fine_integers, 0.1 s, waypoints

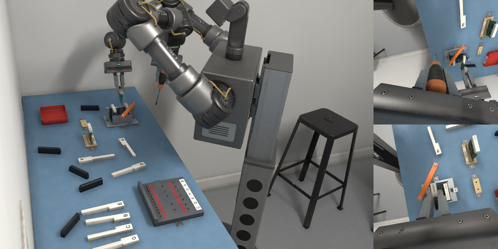R 521 -75 156, -25 34 -91, 80 60 0, 11. L 317 -14 268, 21 -23 -95, 96 22 16, 29. Base. Camera -78 1337 892, 17 -85 -50, -96 -25 9
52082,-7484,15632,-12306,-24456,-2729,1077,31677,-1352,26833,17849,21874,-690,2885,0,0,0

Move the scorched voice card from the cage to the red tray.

53033,-7227,16147,-12290,-24447,-2713,0,31705,-1342,26861,17845,21869,-690,20,0,0,-11
